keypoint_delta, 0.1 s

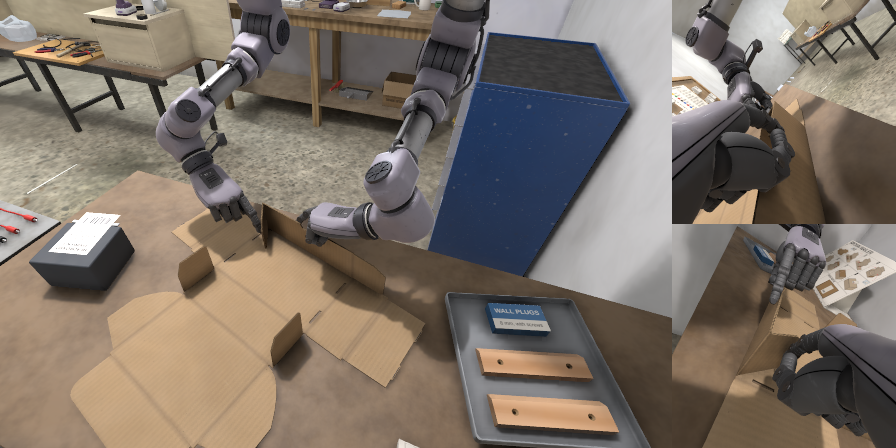R -213 523 560, 14 99 -6, 70 -14 -70, 0, tips 33 78 95, 26 109 122, 5 40 64, -11 37 59, -27 36 54. L -30 509 479, -36 93 5, 80 34 -50, 0, tips 32 -78 95, 26 -110 121, 5 -40 62, -11 -38 59, -27 -36 54. Base. Camera 561, 1 69 73, 100 -1 0

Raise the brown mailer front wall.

R521496486505499532507501534t500500500i500503498m500500500r500500500l500500500 L500511502501499502501499502t500500500i500501500m500501508r501501500l500500500 B500500500
